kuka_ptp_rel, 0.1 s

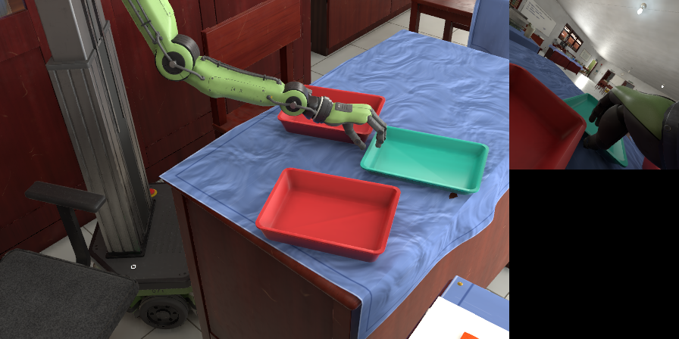R joints 17 13 57 -9 13, 642 -300 797, 48 -8 -87, 86 -14 49, 28, tips 13 20 126, 21 63 125, 4 63 125, -12 62 122. Torso joints 786. Camera 423 -1433 1621, -5 78 -62, 100 1 -7

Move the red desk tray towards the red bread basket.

PTP_REL {A1 -2.19, A2 1.11, A3 4.77, A4 -2.63, A5 1.22}
GRIP(19.4)
SET_thumb({thumb_x 0.1, thumb_y 2.7, thumb_z -0.7})
